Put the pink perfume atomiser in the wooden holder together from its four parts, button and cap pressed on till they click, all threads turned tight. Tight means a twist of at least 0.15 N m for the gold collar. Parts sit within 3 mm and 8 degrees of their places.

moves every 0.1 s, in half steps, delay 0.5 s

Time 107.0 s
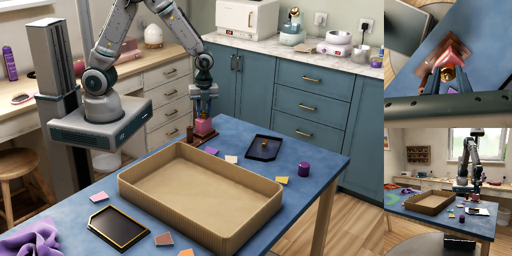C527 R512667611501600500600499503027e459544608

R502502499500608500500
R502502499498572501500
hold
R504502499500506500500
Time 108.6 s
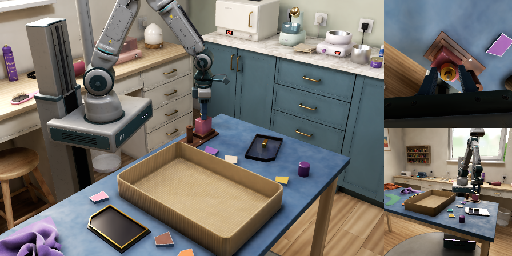C527 R512668611500600500506500400038e460545617

R440492422496522495500
R435508415496524495500
R432508414496524495500
R432508412496524495500
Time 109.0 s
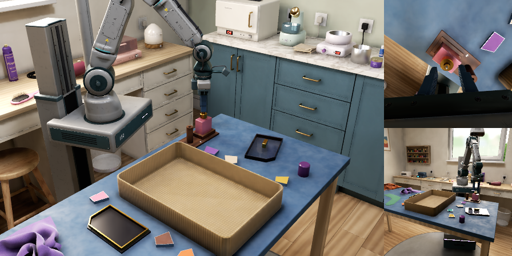C527 R511659610501600500506500400038e451541617

R432508414495524493500
R434510413495524493500
R434508413495526493500
R434508411496526495500
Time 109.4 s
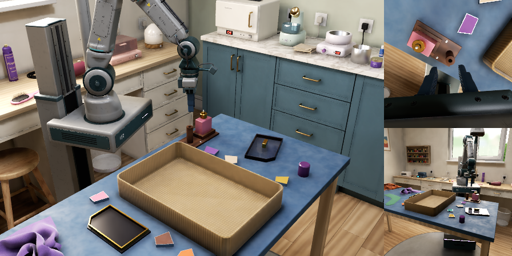C527 R498653594504600497489498401038e439537613

R432508412498524494500
R432510412497524492500
R432510412497524492500
R432510412497524492500
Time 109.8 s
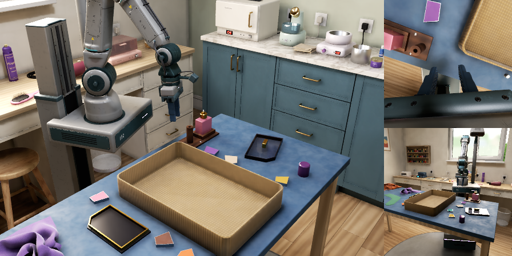C527 R483654576509599493472496404038e430535609

R432512412497524492500
R432520414497524492500
R439532420499522492500
R456562439500516494500
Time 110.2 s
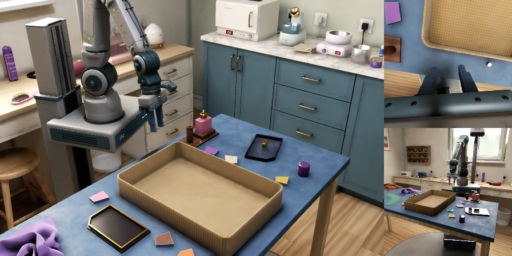C527 R471655560512599490457496410038e426534606

R473588461499508498500e540526428
R487588483498504501500e524526432
R496568495
R500536500
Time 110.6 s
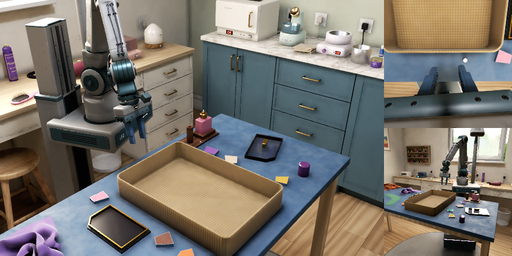C527 R454657541517598486439499420038e429535601

R502514499
hold
hold
hold
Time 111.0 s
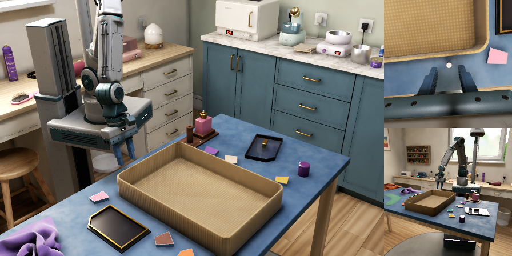C527 R448672531518597484433500426038e441542585

hold
R503500497
R503498497
hold
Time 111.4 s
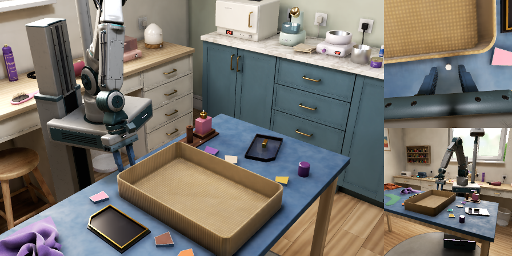C527 R447677532518597484433500426038e442544580

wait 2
R501532497
R502560499
R501564497502500499500
R502546499
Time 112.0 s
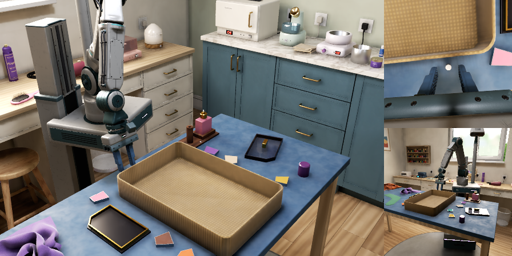C527 R447676531518597484433500426038e442544581

R502524499
R501510497
R501502497
hold
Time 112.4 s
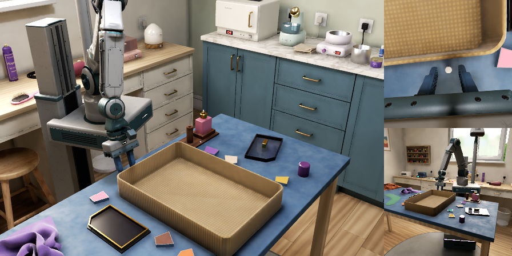C527 R447684531518597484433500426038e443547574

hold
R501500497500500500462
hold
hold
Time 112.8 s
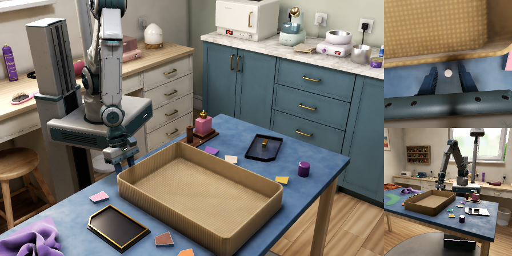C527 R447688532518597484433500426038e443550567

hold
R503496497
R503468497
R503434497
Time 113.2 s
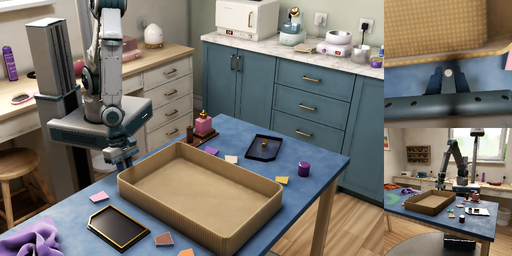C527 R447688532518597484433500426021e443550568

R502408499
R504396501501500502500
R513394512501496504500
R523402528501490504500
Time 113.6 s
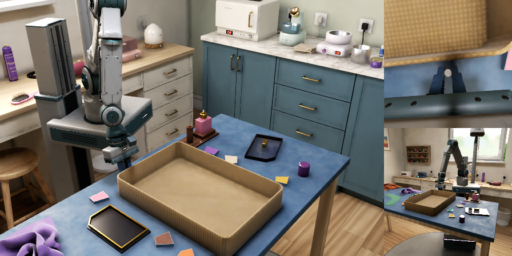C527 R447687531518597484433500426013e442550568

R542432551501480504500
R560464572501472504500
R573490584501466504500
R577500589503464501500
